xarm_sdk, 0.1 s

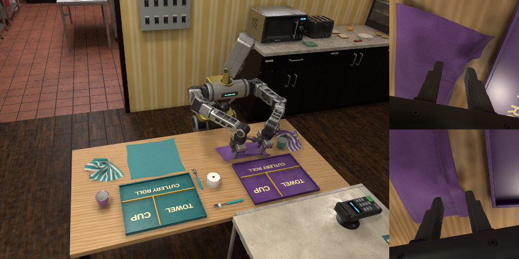R 513 -123 51, -25 0 -97, 97 -2 -24, 32. L 515 43 50, -25 1 -97, 97 -1 -25, 32. Base. Camera 1708 -798 1178, -77 27 -58, 30 95 4
right.set_servo_cartesian([513.3, -123.2, 50.5, -165.8, 0.2, 89.1])
right.set_gripper_position(246)
left.set_servo_cartesian([514.9, 43.4, 50.2, -165.2, -0.3, 89.4])
left.set_gripper_position(246)
base.move(0.0, 0.0, 0.0)

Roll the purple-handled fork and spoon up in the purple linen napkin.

right.set_servo_cartesian([504.4, -123.5, 69.8, -171.5, 0.3, 89.2])
left.set_servo_cartesian([505.5, 43.9, 69.7, -171.1, 0.0, 89.4])
base.move(0.0, -0.1, 0.0)
